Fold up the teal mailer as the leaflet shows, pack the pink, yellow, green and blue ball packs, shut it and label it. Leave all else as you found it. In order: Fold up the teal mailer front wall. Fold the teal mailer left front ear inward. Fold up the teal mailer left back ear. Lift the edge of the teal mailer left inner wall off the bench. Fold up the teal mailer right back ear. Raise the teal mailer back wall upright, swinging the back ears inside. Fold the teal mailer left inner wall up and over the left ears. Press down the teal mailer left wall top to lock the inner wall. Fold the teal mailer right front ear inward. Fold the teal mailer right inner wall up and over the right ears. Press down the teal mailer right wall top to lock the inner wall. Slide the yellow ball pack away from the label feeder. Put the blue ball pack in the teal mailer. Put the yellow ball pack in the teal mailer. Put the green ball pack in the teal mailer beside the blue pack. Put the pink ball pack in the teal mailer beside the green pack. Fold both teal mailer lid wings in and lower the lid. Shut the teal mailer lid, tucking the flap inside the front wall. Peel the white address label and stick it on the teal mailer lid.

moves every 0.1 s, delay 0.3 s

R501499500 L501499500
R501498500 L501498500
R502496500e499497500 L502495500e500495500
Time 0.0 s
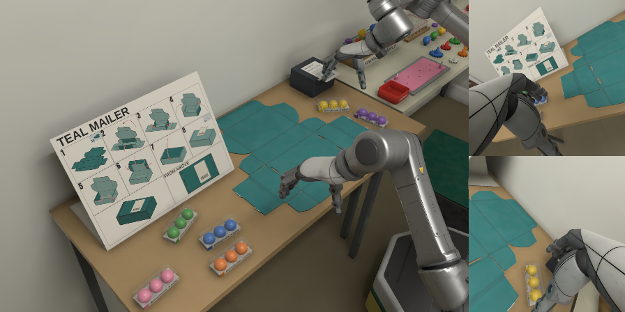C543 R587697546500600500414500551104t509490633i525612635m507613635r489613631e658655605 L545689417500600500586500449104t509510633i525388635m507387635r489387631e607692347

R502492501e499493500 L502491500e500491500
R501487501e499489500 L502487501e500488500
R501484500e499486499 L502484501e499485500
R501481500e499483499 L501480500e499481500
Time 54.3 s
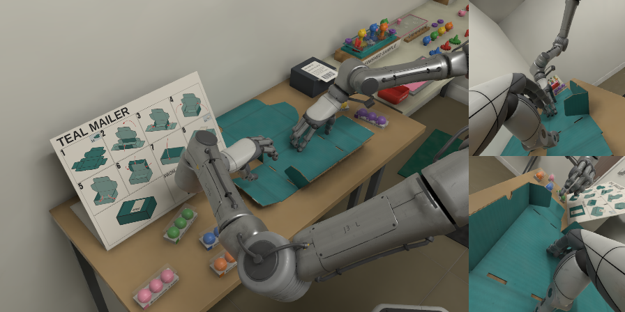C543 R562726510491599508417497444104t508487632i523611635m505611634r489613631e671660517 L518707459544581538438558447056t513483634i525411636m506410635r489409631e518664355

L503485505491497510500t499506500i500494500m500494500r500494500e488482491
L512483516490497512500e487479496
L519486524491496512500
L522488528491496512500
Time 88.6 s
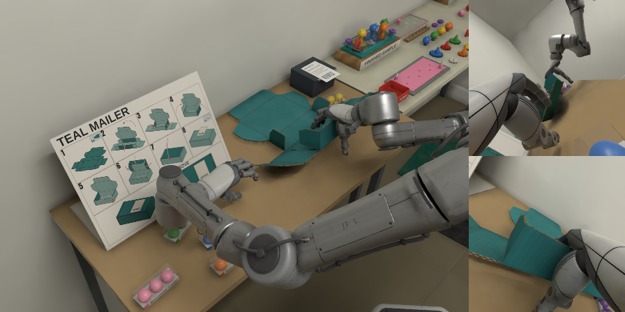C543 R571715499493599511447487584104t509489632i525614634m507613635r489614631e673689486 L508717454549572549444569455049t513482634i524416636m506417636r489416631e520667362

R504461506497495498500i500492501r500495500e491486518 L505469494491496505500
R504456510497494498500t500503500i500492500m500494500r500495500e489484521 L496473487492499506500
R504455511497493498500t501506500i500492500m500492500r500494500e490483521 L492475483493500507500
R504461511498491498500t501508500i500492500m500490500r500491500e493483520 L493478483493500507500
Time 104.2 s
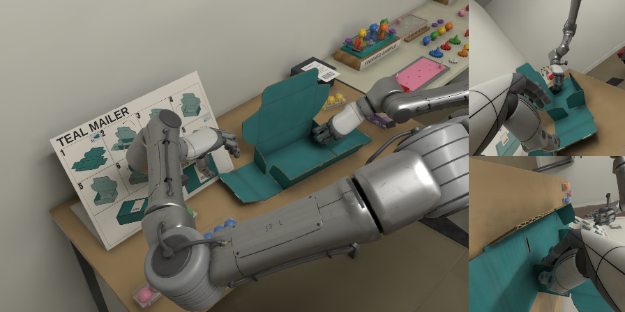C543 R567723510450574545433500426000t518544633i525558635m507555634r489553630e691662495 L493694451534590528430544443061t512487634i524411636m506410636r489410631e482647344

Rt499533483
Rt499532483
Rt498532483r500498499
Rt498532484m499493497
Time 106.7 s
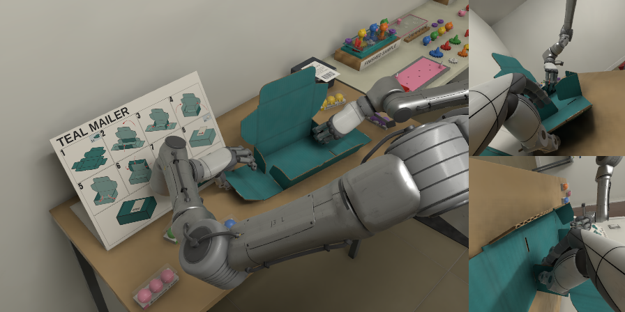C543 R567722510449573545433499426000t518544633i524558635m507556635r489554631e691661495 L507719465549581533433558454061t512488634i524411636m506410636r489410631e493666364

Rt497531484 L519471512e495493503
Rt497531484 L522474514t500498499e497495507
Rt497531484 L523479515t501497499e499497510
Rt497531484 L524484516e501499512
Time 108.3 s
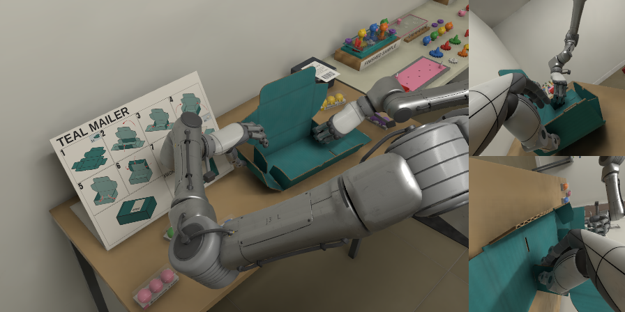C543 R567722510449573545433499426000t517543633i526557635m507555635r489553631e692661495 L511704469548581533433559454060t513486634i524411636m506410636r489410631e489662361

Rt496532484 L475513476504500494500i500502500m500501500r500504500e504506498
Rt496532484 L485533485507500493500t501489498i500506499m500503499r500502500
Rt496532484 L500542499508499495500t500499500i500501500m500501500
Rt496532484 L508535507507498498500t500502500m500502500
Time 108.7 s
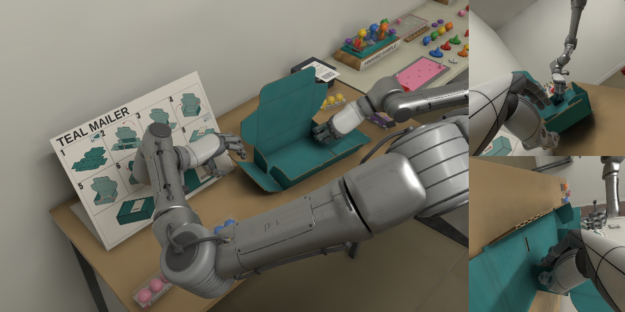C543 R567722510449573545433499426000t517543633i526557635m507555635r489554631e692661495 L498703457550579535435561455051t513482634i524415636m506415636r489415631e486658355

Rt496532484 L507517505
Rt496531484 L503504501501500501500
Rt496531484 Lt500501500
Rt496531484
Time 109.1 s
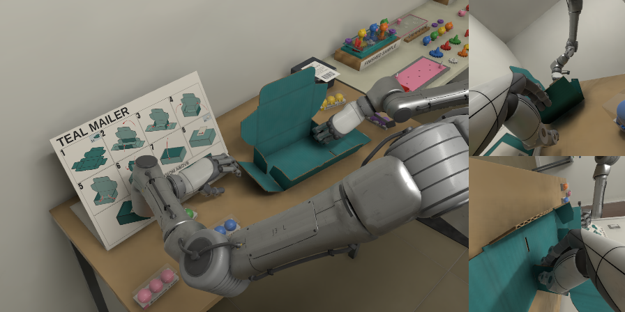C543 R567722510449573545433499426000t517543633i526557635m507555635r489554631e692661495 L497718457555571544440570462047t514480634i524417635m506417635r489416631e493667360

Rt496532484 L503497500500499500500
Rt496532484 L509494501
Rt496531484 L514490504500499500500
Rt496531484 L518485509501499499500
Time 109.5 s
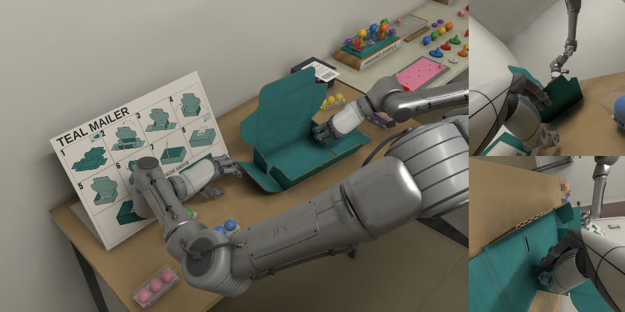C543 R567722510449573545433499426000t517543633i526557635m507555635r489554631e691661495 L497718457554571544439570462048t513481634i524417636m506417635r489416631e494668360

Rt496531484 L520480513m500499500e499499498
Rt496531484 L521479514501500498500e498498500
Rt496531484r499498499 L524482515502500498500e501501503
Rt496531484 L530489519502500498500
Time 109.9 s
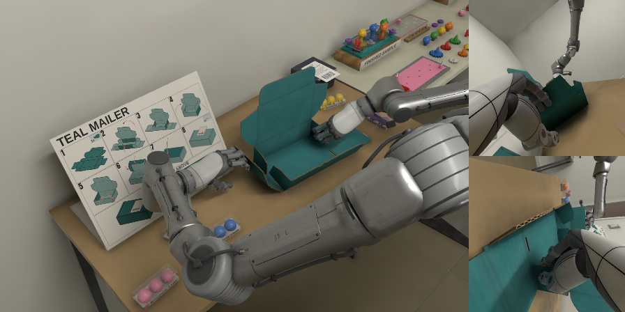C543 R567722510449573545433499426000t517543633i526557635m507555635r489554631e691661495 L503713460554571546441571461048t513481634i524417636m506417635r489416631e494669357

Rt496531484 L533494522502500498500t500501500m500498500r500499500
Rt496531484 L531498521m500499500
Rt496531485 L526502517501499499500i501499500m500501500
Rt496531485 L519506512502499498500m500501500
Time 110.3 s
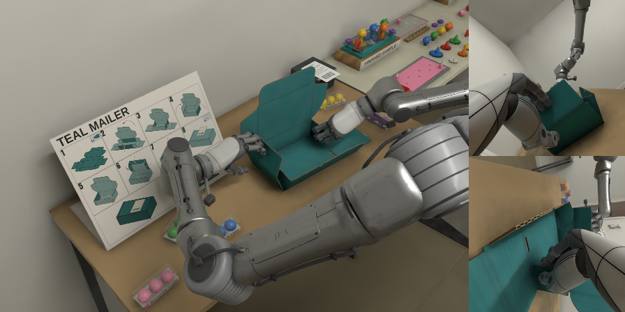C543 R567722510449573545433499426000t517543633i526557635m507555635r488554631e691661495 L516707470556568547443573463049t513482634i524417635m506416635r489416631e496671359

Rt496531485 L512507508500500500500i501498500m501500500e504503509
Rt496531485 L508506505495500507500i500498500m500499500e492491506
Rt496531485 L506505504490501512500i500498500
Rt496531485 L506505503489501513500
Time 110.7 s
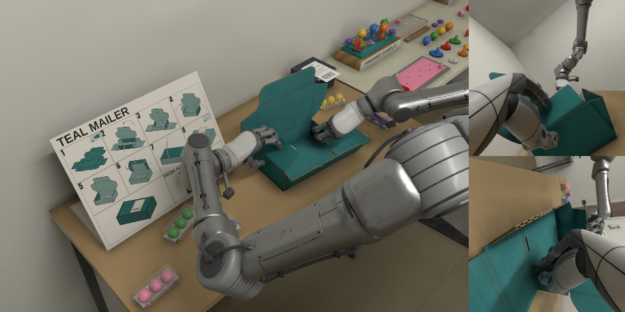C543 R567722510449573545433499426000t517543633i526557635m507555635r488554631e691661495 L525709475557566548445575464049t513482634i525417635m506417635r489416631e499674362

Rt496531485 L505506503489501513500i500501500m500501500
Rt496531485 L505507503489501513500m500500501
Rt496531485 L505510502489501514500t500498500i500503500m500501502r500502500
Rt496531485i494476487 L505514502490501514500t501489499i499506500m500500502
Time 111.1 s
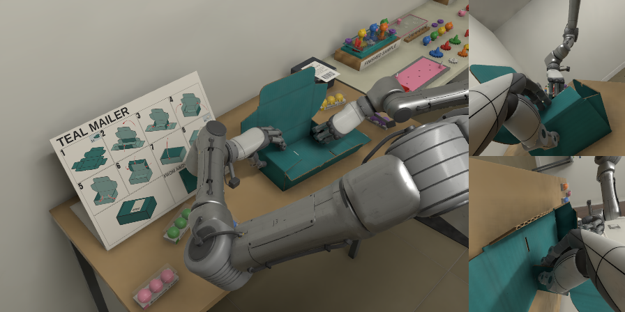C543 R567722510449573545433499426000t517543633i526557635m507555635r488554631e691661495 L527711477544582536432557454050t513482634i525415635m507417633r489415631e493666366

Rt496532484 L505518502489502514500t502479496i499511499m500503501r500504500
Rt496531485 L504522502488502515500t503469491i498519497m499507500
Rt496531484i495475486 L504527501488502516500t502476493i498517498m500506500r500504500
Rt496531484 L502530500488501516500t502477494m500507501r500503500e499492519
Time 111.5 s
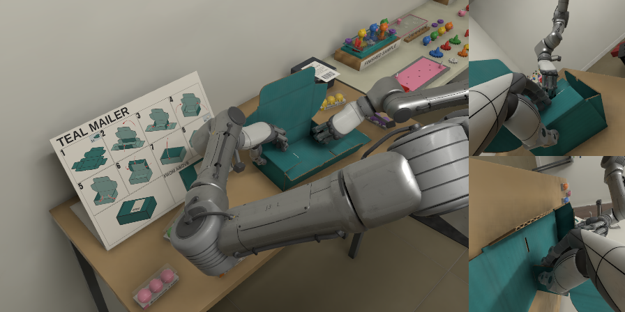C543 R567722510449573545433499426000t517543633i525557635m507555635r488554631e691661495 L527711477532591526424541450044t514477634i525415635m507418633r489417632e489660368

Rt496531484 L501534499489501515500t502477494i499518499e500495518
Rt495531484 L500537498490502514500t501480494i499517499m500506501r500501500
R499502502500500500500t495531484 L499502503500500500500t501479494
Rt495531484m499493496 L499502502500499499500t502478494
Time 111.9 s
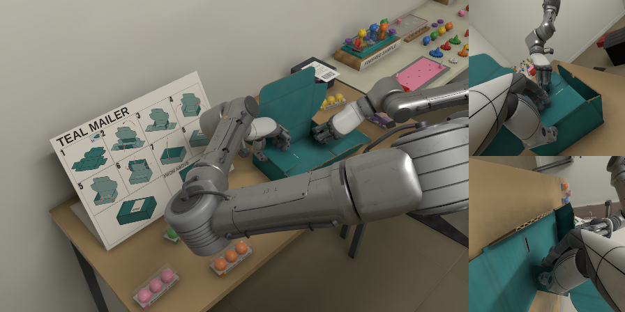C543 R567722510449573545433499426000t517543633i524557635m507555635r488554631e690661495 L527710477520597516418525449041t515474633i525415633m507419632r489422631e486654375

Rt495531485r501499500 Lt502478494i499516498m500506500r500503500
Rt495531485m499494497r501497499 Lt500487497i499510499r500504500
Rt495531485r500496498 Lt500493499i499507500m500501501
Rt495531485 Lt499499500i500503500m500497501
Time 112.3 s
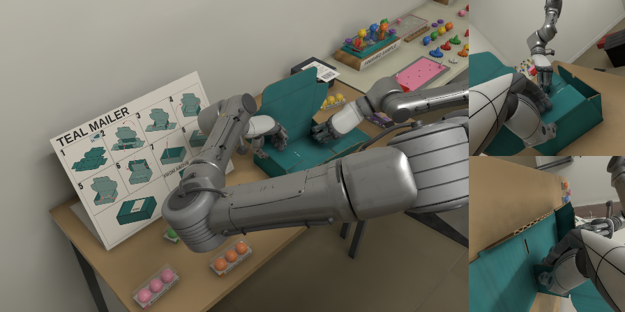C543 R567723511449573546433499426000t517543633i524557635m507555634r488553630e691662495 L526709479521596515418526449027t516467632i525424634m507424633r489422631e485653375

Rt495531485 Lt499501500i500501500
Rt495531485 L502506498500501501500t499500500
Rt495531485 L503506497501500500500t500498500i500502501m500501501r500501500
Rt495531485 L503506496502500500500t500497500r500502500
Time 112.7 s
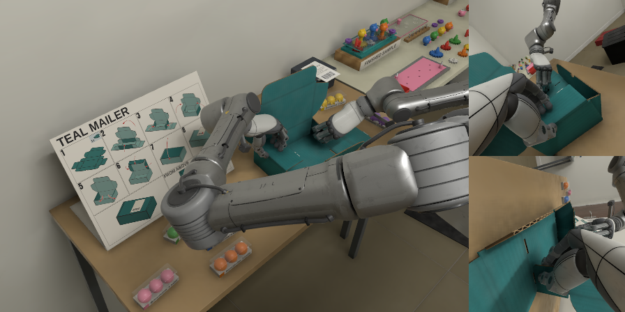C543 R567723511449573546433499426000t517543633i524557635m506554634r488552630e691662495 L526709479519597515417524449028t516469633i524425634m507424634r489426631e485652376

Rt495531485 L503507495502500500500t500497500m500501500
Rt494531485 L503509495503500498500t500498500i501500500r499500500
Rt494531485 L502510496505499494500t499502500i501498500m500498500r500496500
Rt494531485 L501512497506499492500t499505501i501496501m500497501r500494500
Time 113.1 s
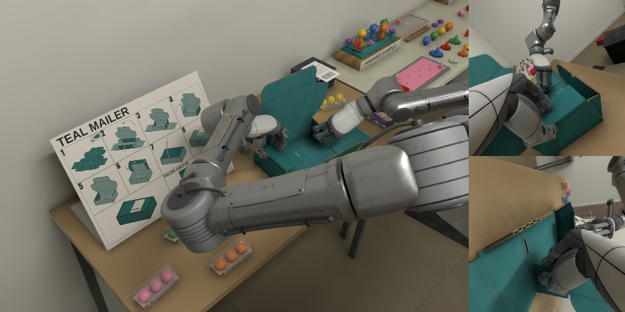C543 R567723511449573546433499426000t517543633i524557635m506554634r488552630e691662495 L527709478519597517418526449029t515470633i524426635m507425635r489428631e485652374

Rt494531485 L501512497506499491500t499504501i501498501m500499501r500496500
Rt494531485 L501513497506499491500t499506500i501495501m500497500r500495500
Rt497530486i495476487 L502515497507499491500t499505500i501493501m500495500r500496500
R501500499t496515495i498488495m500497499r500499499 L503514498505499493500i501492502
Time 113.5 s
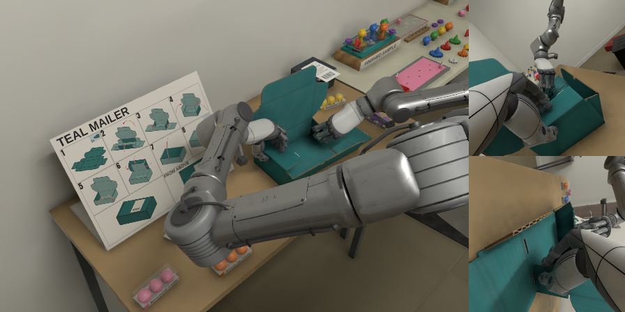C543 R567723511449573546433499426000t517543633i524557635m506554634r488552630e691662495 L527710478529592526422538451034t515474634i524425634m507423635r489423631e486657370

R501498499t500500499i499500500m500501500r500501500 L503511499i501494502m500496501
R500496499t500500499i499501500 Lm500497502
R500495499t500501500i500499500 Li500500499
R501495500t500502500i500499500 Lm500499503
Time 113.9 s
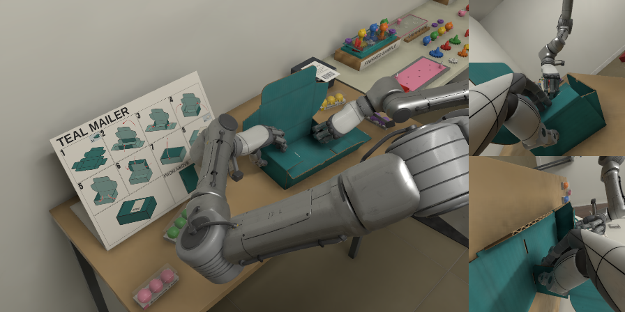C543 R567722511449573546433499426000t517542633i525557635m506555635r488552630e691662495 L527712477540585535429553454045t514479634i525417636m506419633r489419632e491664366

R500495501t500501500i500500499m500501500r500501500 Li500503499
R500496501t500498499i500504499m500504500r500504500 Li500503500m500500503
R500495501t499496500i500508500m500508501r500507500 Li500504500
R501489499497504498500i500506500m500506501r500507501 Li499504500m500502503
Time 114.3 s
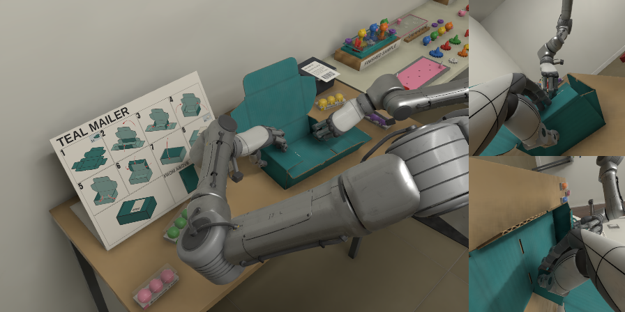C543 R567720511449573546433499426001t517539634i524558636m506556634r488553630e691661495 L527712477540585535429553454048t514480634i525415635m506417634r489419632e492665366

R503481497493509496500t499495500i500505500m500507500r500511501 Li499504500
R505476496491512495500t499492500i500506500m500508500r500511501 Li499504500m500502503
R505475497490514495500m500507500r500510501 Li500504500
R505477497490514495500t499497500i500502500m500503500r500504500 Lm500502502
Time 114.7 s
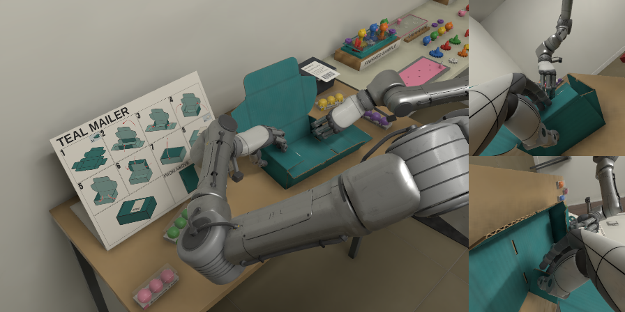C543 R567717511453576545430498429012t516536634i524565635m506563635r488560630e692660496 L527712477540585535429553454047t514480634i525417636m506417635r489419632e492665366

R504480498490514494500t499496501i501503500m500504500r500505500
R503484501489513493500t499493501i501507500m500507500r500507500 Lm500502502
R501490504489512493500t498491500i500510500m500510500r501510500 Li500504499m500503501
R499494506489511493500t498490500i500511500m500511500r501510500
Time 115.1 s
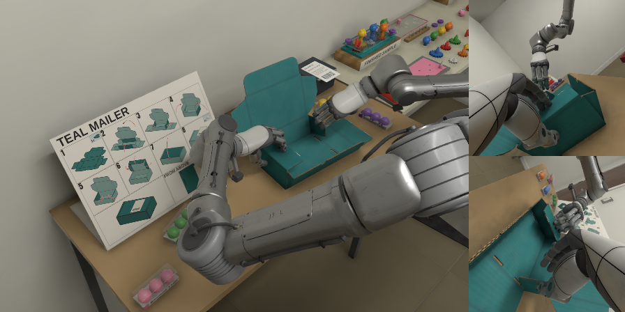C543 R570706509470587540415495448026t515528634i525571635m506571635r488572631e692662494 L527712477540585535429553454046t514480634i525418636m507418636r489419632e492665366

R499496507488511493500t498489500i500510500m500511500r500510500
R499495507488512493500t498489500i500510500m500511500r500510500
R500495506488512493500t498489499i500510500m500510500r500511500
R500495507489512493500t498490499i500511500m500510500r500511500
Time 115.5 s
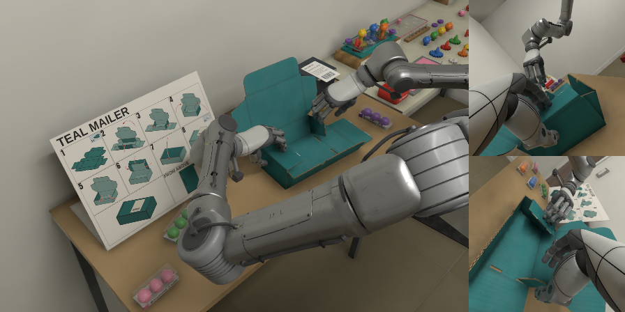C543 R571703510484594530407496463048t513518634i525583635m506583635r489583631e688661496 L527712478540584535429553454045t514480634i525419635m507418636r489419632e492665366

R500495507489511493500t498490500i500511500m500510500r500511500 Lm500503501
R500496507489511494500t498489500i500511500m500511500r500510500
R500496506489512494500t498489500i500510500m500511500r500510500
R503498504492514495500t498490499i500509500m500511500r500509500
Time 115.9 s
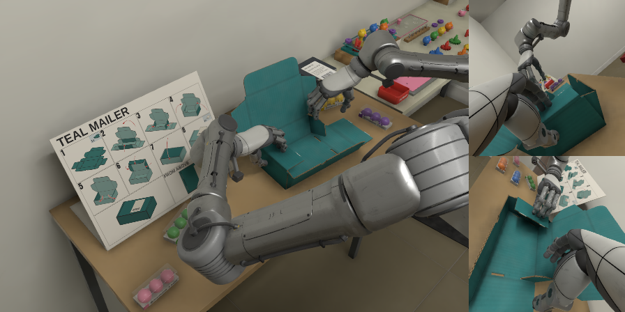C543 R571701513499599514402502481076t511504634i525596635m506596635r489597631e682659499 L527712478540584535429553454045t514480634i525419635m507418635r489419632e492665366

R506501502497516497500t499491497i500510498m500510499r500511498
R507503500500517499500t499493496i500508497m500509497r500509497 Lm499504501
R507504500501517499500t500496498
R506504500500517498500t500500499 Li500504500
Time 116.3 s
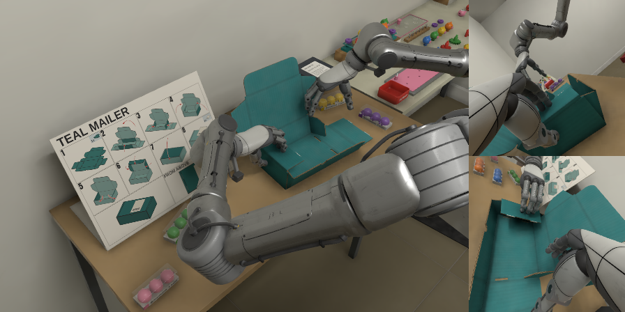C543 R572700514508600498400508503104t509488632i525613635m506612635r489612631e679658500 L527712478540584535429553454045t514480634i525419635m507418635r489419632e492665366

R505504500500517498500 Lm500504501
R503502500500513499500
hold
hold
